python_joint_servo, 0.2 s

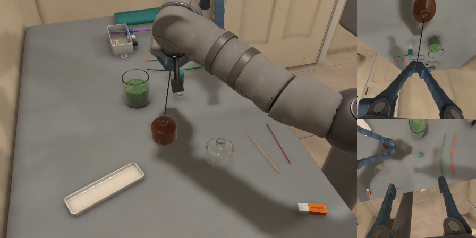R joints 94 59 -78 123 -125 127 -152, 419 -257 278, 0 0 -100, -13 -99 0, 124. L joints 72 2 -69 68 -112 85 -80, 544 -205 197, -14 -62 -77, 92 -37 13, 1. Camera 764 483 689, -24 -69 -69, -94 33 0
right.servo_j([1.635, 1.027, -1.366, 2.145, -2.183, 2.211, -2.654])
right.gripper.move(0.124)
left.servo_j([1.263, 0.027, -1.202, 1.186, -1.962, 1.490, -1.403])
left.gripper.move(0.001)

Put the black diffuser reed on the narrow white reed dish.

left.servo_j([1.321, 0.009, -1.217, 1.149, -1.948, 1.532, -1.454])
left.gripper.move(0.000)
